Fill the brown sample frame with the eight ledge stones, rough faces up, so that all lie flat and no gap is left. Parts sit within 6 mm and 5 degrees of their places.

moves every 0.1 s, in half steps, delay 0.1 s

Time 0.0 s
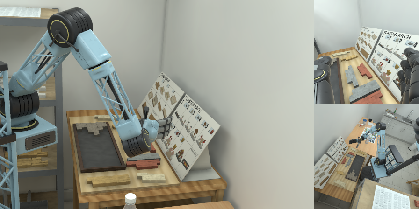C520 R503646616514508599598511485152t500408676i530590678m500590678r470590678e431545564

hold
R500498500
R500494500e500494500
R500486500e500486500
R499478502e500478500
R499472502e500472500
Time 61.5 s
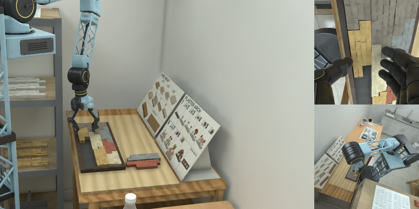C520 R424691688513599506598486515062t500457675i530541678m500542678r470541678e422515727

R591490422517546493500e615512420
R588492426517546493500e614510409
R588494426515546494500e611502398
R592496425511548497500e603492391
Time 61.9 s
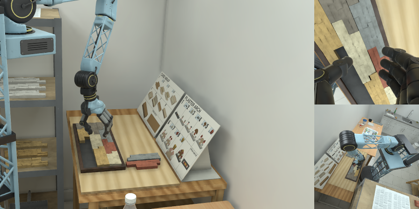C520 R443688673522597512596481479062t500457675i530541678m500542678r470541678e446516710

R596498424511550499500e598484381
R596500424508550501500e587482377
R594502426506548506500e578472370
R591502429505546510500e566470368
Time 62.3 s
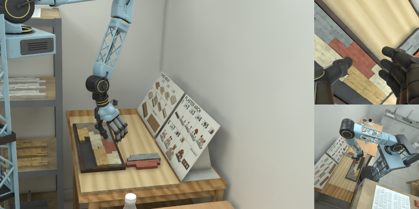C520 R466688655527596510579484442062t500457675i530541678m500542678r470541678e470512679

R585504433504542512500e556472367
R579506440503540516500e547470368
R576506443503538518500
R576508443499538521500
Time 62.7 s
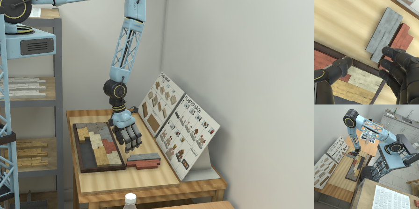C520 R481689642521598506561491422062t500457675i530541678m500542678r470542678e479508658

R576510441499538523500
R575512445499536523500
R567520448498534520500
R550522462497526516500
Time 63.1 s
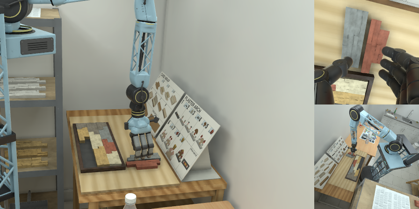C520 R497691630507600502538499408062t500457675i530541678m500542678r470542678e484507631

R525512483
hold
hold
hold
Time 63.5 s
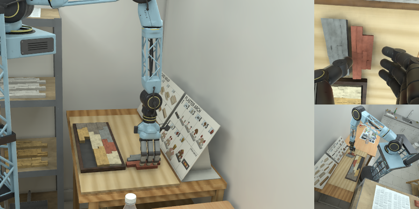C520 R503694625500600500527500404062t500457675i530541678m500542678r470542678e486510622

R500514500
R500528500
R497532501
R500526500
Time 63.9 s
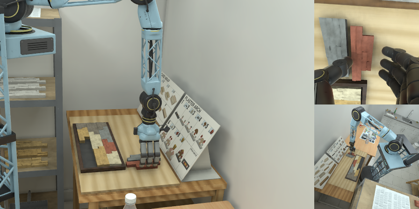C520 R503696625500600500528500404062t500457675i530541678m500542678r470542678e486513623

R503514490
R504506482
R506502477
R506502477t500501501
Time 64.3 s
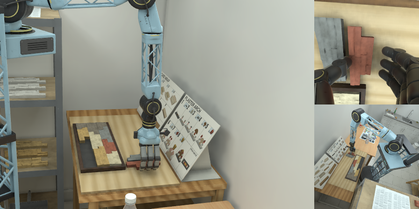C520 R504700623500600500528500404063t500455675i530541678m500542678r470542678e487516621

R502498486
R499494497
R497498510t500503500
R495500515t500503500
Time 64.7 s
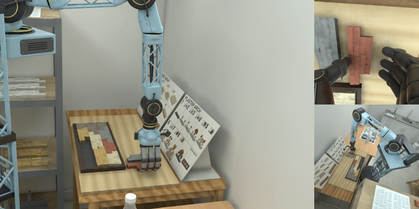C520 R504699621500600500528500404064t500455676i530541678m500542678r470542678e487516618

R496502513t500501500
hold
hold
hold
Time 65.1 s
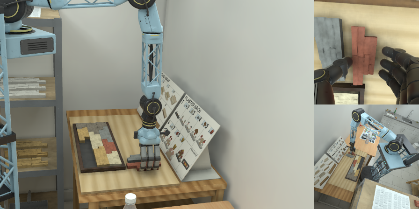C520 R504699623500600500528500404062t500457676i530541678m500542678r470542678e487516621

R500512500t500498500i500502500m500502500r500502500
R498522499
R499518497
R502506492
